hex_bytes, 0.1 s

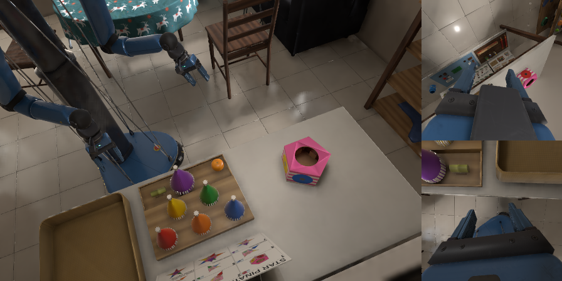R -500 957 530, 22 91 -34, -84 0 -55, 72. L -137 906 915, 48 86 -16, 85 -50 -17, 70. Base. Camera 1094, -8 84 54, 100 10 0

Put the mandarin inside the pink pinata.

8008008008008008003BE8008008008008008004168768A87CD
